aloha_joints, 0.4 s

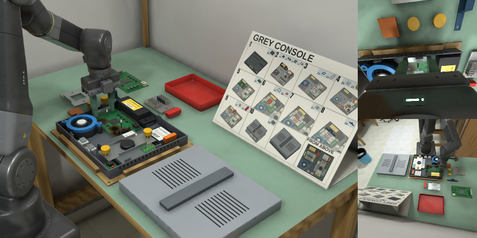R joints -26 24 99 0 57 -56, 454 122 24, 0 0 -100, 99 -13 0, 47. Torso joints 300. Base. Camera -286 -892 734, 63 58 -52, 68 -73 0
[-0.459, 0.427, 1.720, 0.000, 0.996, -0.977, 0.43, 0.300, 0.000, 0.000, 0.000]

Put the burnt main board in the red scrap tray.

[-0.458, 0.408, 1.705, 0.000, 1.032, -0.977, 0.34, 0.300, 0.000, 0.000, 0.000]
